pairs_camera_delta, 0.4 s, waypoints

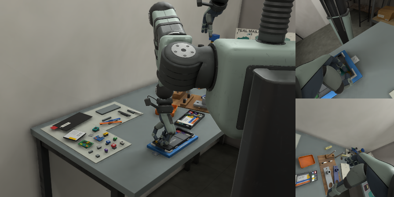R 240 -266 1240, -5 92 38, -9 -38 92, 81, tips 13 -10 103, 18 89 104, 3 90 105, -11 90 102. L 37 168 1167, -52 82 25, -72 -57 39, 1, tips 14 -27 91, 16 -46 92, 6 -37 56, -8 -35 50. Base. Camera 618, 5 -92 -38

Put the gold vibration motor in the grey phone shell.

R: rotation rx=+0.0 ry=+0.0 rz=+0.0 | L: position x=+0 y=+0 z=+0 grip=+5 thumb thumb_x=+1 thumb_y=+2 thumb_z=+0 index index_x=-1 index_y=-7 index_z=+0 middle middle_x=+0 middle_y=+0 middle_z=+3 ring ring_x=+0 ring_y=+1 ring_z=+3 | base forward=+0 left=+0 turn_left=+0.0
